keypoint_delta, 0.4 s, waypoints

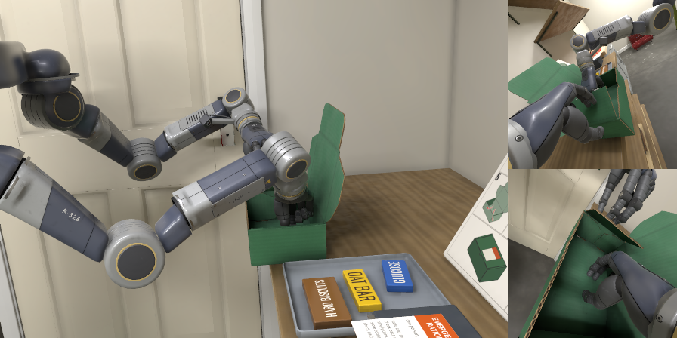R 46 409 931, 2 100 4, 13 -4 99, 29, tips 16 25 124, 24 69 125, 6 69 125, -10 40 66, -21 39 59. L 0 321 1061, 13 93 -34, -32 37 87, 49, tips 15 -14 125, 23 -78 125, 6 -80 125, -10 -40 66, -21 -39 60. Base. Camera 1247, -2 27 96, 100 6 0

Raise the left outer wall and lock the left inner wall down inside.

R500521498497500499498499508t498499501i501500500m500500500r500500500l500500500 L532522466488501548464524526t500500500i500495500m501500500r500500500l500499500 B500500500
